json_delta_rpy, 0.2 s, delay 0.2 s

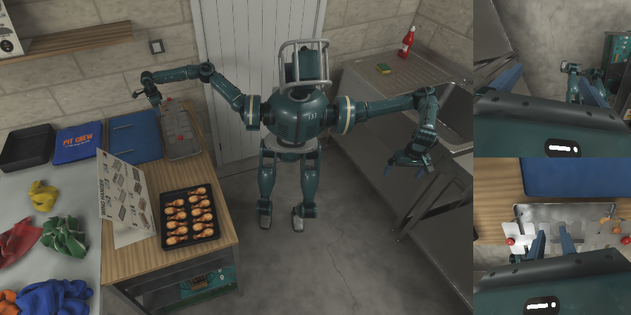R -45 -750 1070, 1 -1 -100, -80 -60 0, 28. L 351 411 1099, 0 0 -100, 0 -100 0, 110. Base. Camera 1118 -125 1998, -67 -12 -73, -11 99 -6

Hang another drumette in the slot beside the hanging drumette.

{"right": {"position": {"x": 47.5, "y": 13.8, "z": -14.1}, "rotation": {"roll": -0.7, "pitch": -0.4, "yaw": -1.0}, "grip": 0.23}}
